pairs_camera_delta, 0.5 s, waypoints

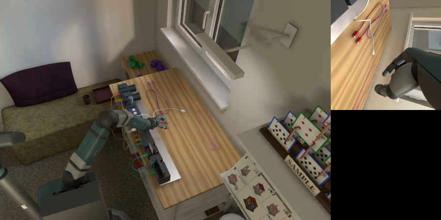R 9 101 1740, 71 44 56, -4 -76 65, 13, tips 15 27 124, 15 67 125, 6 44 74. Base. Camera 2351, 4 -66 -75

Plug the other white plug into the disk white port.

position x=+67 y=+0 z=-18 rotation rx=-0.9 ry=+1.4 rz=+7.6 grip=-1 thumb thumb_x=+0 thumb_y=+0 thumb_z=+0 index index_x=+0 index_y=+0 index_z=+0 middle middle_x=+0 middle_y=-1 middle_z=+0 | base forward=+0 left=+0 turn_left=+0.0
